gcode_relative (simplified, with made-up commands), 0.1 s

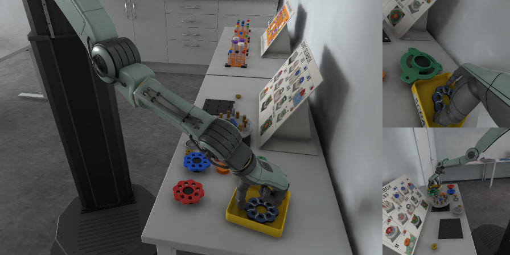R 576 468 24, 0 0 -100, 9 100 0, 57, tips 20 5 149, 19 107 150, 8 54 76, -14 51 68. Base. Camera 1046 167 603, -81 20 -54, 25 97 -2

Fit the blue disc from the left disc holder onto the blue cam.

G91 G1 X0.0 Y0.3 Z8.7 A0.0 B0.0 C0.0 S66.7
M100 (thumb) -0.5 -2.2 0.0
M100 (index) 0.0 2.5 0.0
M100 (middle) 0.0 -0.5 3.1
M100 (ring) 0.0 -0.5 2.6
